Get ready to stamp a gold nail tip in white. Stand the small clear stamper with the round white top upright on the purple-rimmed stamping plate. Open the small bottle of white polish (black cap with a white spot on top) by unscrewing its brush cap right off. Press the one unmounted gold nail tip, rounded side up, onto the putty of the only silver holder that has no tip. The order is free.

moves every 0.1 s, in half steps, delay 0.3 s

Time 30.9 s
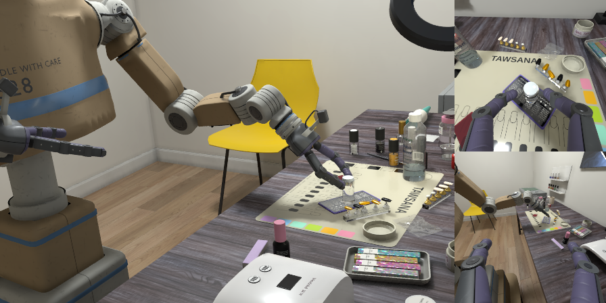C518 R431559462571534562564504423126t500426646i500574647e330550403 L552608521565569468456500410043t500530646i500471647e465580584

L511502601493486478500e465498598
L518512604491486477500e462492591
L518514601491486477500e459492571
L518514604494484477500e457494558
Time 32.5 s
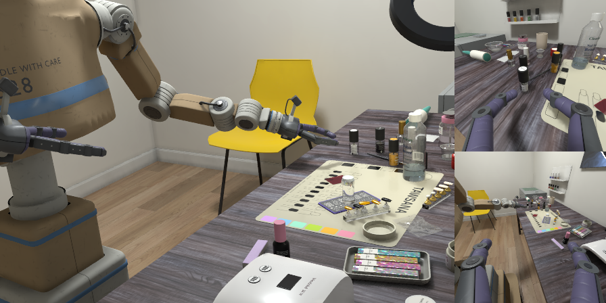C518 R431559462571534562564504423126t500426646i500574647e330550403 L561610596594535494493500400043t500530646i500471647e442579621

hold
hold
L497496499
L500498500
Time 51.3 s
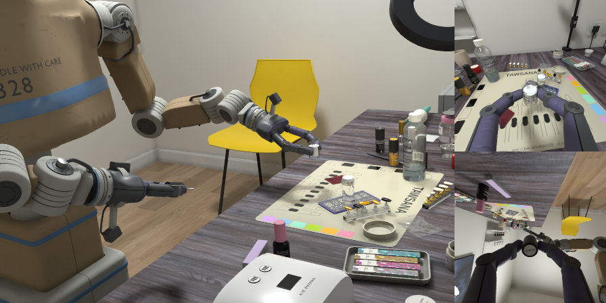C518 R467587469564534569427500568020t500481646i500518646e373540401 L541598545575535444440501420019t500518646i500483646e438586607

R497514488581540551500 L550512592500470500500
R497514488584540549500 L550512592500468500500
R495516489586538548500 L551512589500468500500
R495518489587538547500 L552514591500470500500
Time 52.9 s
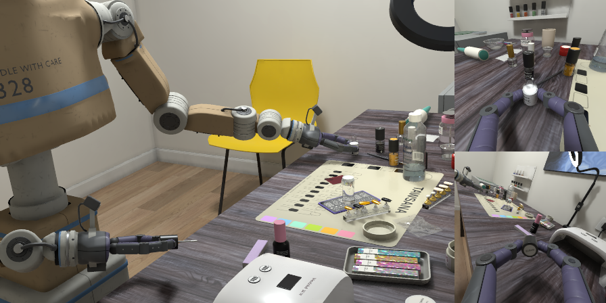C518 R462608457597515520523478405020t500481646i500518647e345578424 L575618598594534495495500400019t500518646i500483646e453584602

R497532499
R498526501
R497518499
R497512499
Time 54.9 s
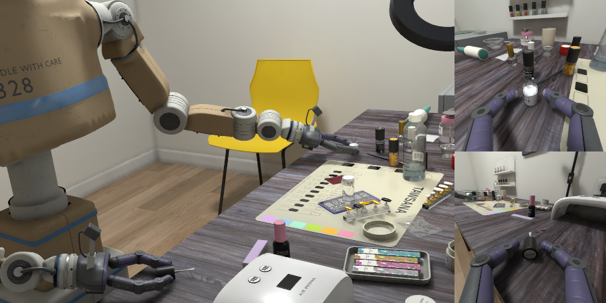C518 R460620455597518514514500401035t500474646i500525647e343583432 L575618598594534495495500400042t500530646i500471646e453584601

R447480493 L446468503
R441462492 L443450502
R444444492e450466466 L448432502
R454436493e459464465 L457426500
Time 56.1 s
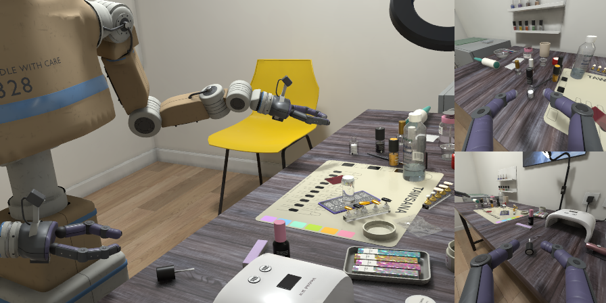C518 R441602453597518514514500401035t500474646i500526647e324571421 L556597598594534495495500400042t500530646i500471646e434586609

hold
R498498501
hold
hold
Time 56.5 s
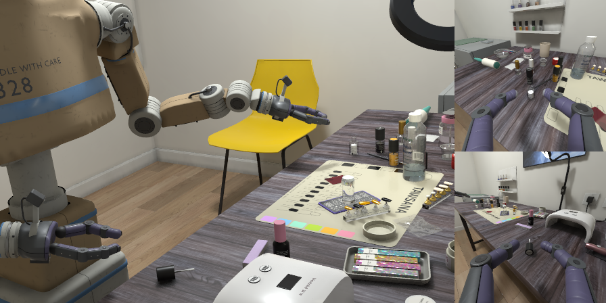C518 R441602453597518514514500401035t500474646i500526647e324571421 L556596598594534495495500400042t500530646i500471646e434586609

hold
hold
hold
hold
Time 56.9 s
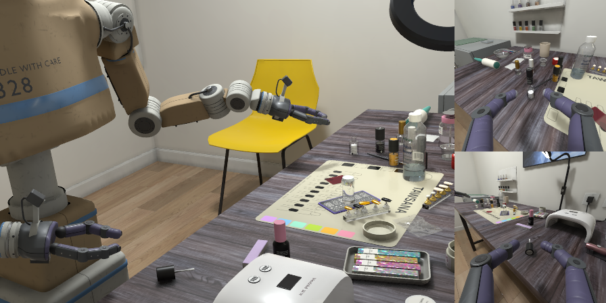C518 R441602453597518514514500401035t500474646i500526647e324571421 L556596598594534495495500400042t500530646i500471646e434586609

hold
hold
hold
hold
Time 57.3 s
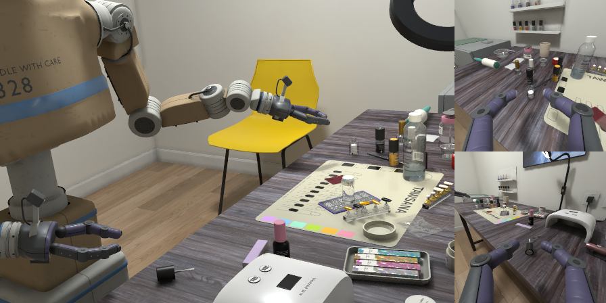C518 R441602453597518514514500401035t500474646i500526647e324571421 L556596598594534495495500400042t500530646i500471646e434586609

hold
hold
hold
hold
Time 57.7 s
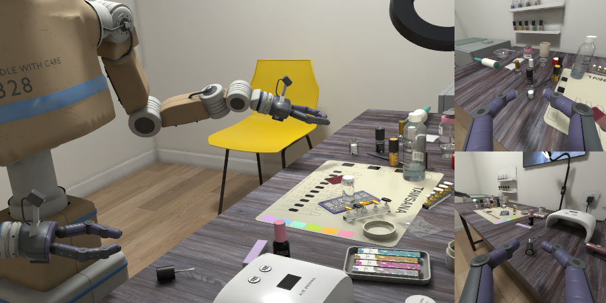C518 R441602453597518514514500401035t500474646i500526647e324571421 L556596598594534495495500400042t500530646i500471646e434586609

done
